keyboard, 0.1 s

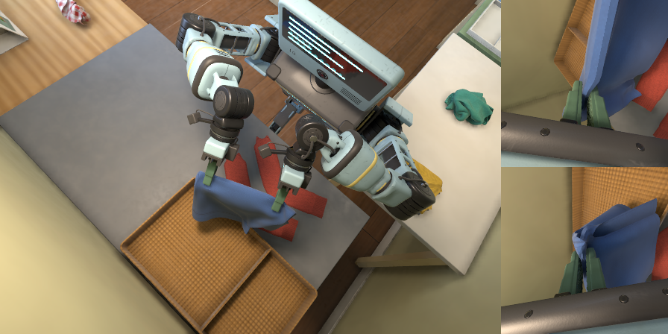R -8 705 223, -23 74 -63, 26 67 69, 7. L 167 706 162, -23 74 -64, 27 68 68, 9. Base. Camera 1041, 13 93 34, 99 -14 0

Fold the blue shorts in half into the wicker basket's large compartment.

R> x2 L> x4
